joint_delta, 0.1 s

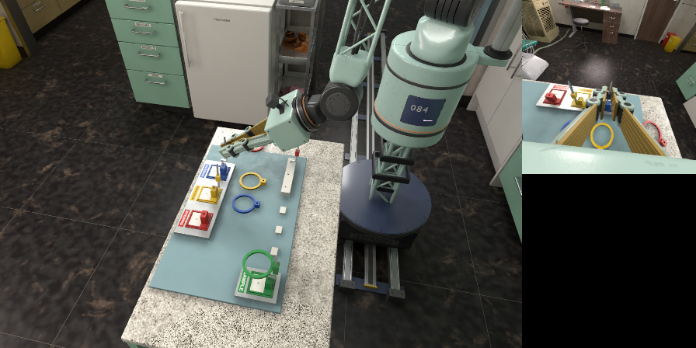R joints 29 46 122 70 -48 -15, 592 -581 128, 1 -80 -60, -100 -1 0, 10. Torso joints 190. Base. Camera 1276 -342 788, -67 -15 -73, -21 98 0

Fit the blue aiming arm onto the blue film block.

R499504501497499506490 B500500500
